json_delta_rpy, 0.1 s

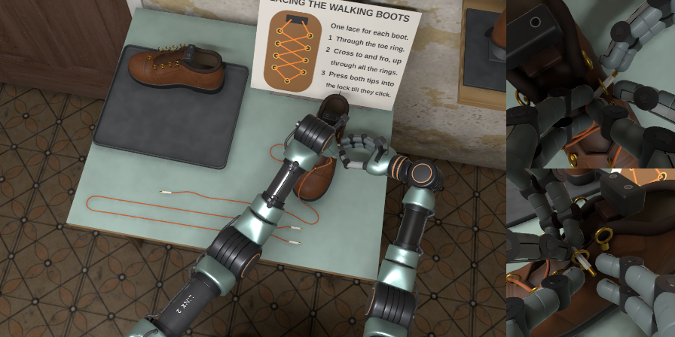R 750 -44 868, 26 85 -46, 94 -34 -9, 9, tips 0 -14 146, 12 12 147, -12 12 146. L 738 -1 882, 37 -16 -92, -55 -83 -8, 0, tips 0 6 147, 12 -6 148, -12 -5 148. Base. Camera 142 16 2144, 35 11 -93, 32 -95 1

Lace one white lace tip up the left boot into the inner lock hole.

{"right": {"position": {"x": 0.0, "y": 0.7, "z": -0.5}}, "left": {"position": {"x": 0.4, "y": -0.3, "z": 0.2}}}
